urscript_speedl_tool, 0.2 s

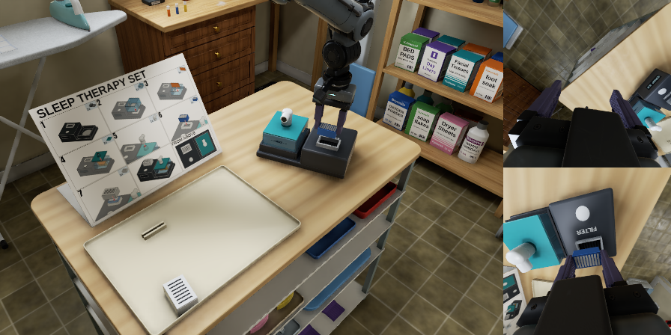R 212 604 879, 0 100 1, 91 1 -41, 49. L 325 516 1234, 0 100 0, -15 0 -99, 94. Base. Camera 742, 1 65 76, 100 -1 0

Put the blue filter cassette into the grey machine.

speedl(in_tool([0.034, 0.020, 0.066, -0.01, 0.01, -0.09]), a=5) # right
rq_move(150) # right
speedl(in_tool([0.000, 0.000, 0.000, 0.00, 0.00, 0.00]), a=5) # left
rq_move(0) # left
set_base([0.000, 0.000, 0.00])
